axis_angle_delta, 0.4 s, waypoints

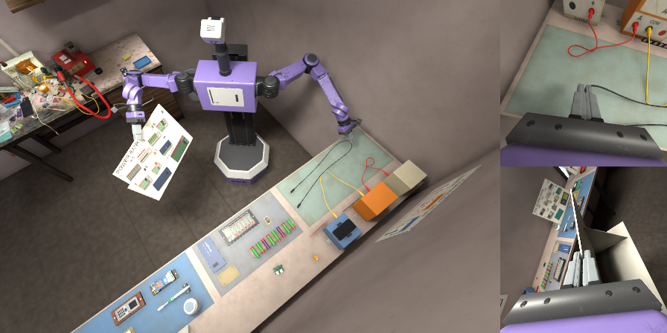R 484 -370 390, 81 9 -58, -27 -82 -50, 7. L 237 745 95, 46 49 -74, 73 -68 0, 2. Base. Camera 1049 288 1363, -42 -9 -90, -11 99 -5

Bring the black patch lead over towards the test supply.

right position: 0.0 0.0 0.1; rotation: 0.81 -0.57 -0.15 0.2; gripper: 0.0
left position: -1.1 2.7 -5.4; rotation: 0.12 0.22 0.97 0.3; gripper: 0.0
base: 0.0 0.0 0.0
